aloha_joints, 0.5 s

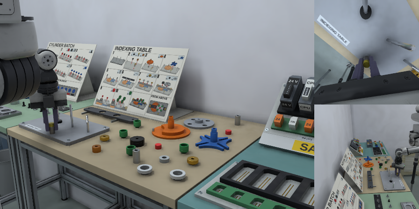R joints -109 102 99 125 85 76 107, 506 296 36, 0 0 -100, 85 -52 0, 17. Torso joints 595. Base. Camera -25 -594 368, 75 61 -26, 63 -78 -2
[-1.906, 1.779, 1.727, 2.175, 1.490, 1.323, 1.875, 0.15, 0.595, 0.000, 0.000, 0.000]

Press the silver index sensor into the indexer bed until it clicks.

[-1.909, 1.784, 1.719, 2.176, 1.480, 1.327, 1.878, 0.29, 0.595, 0.000, 0.000, 0.000]
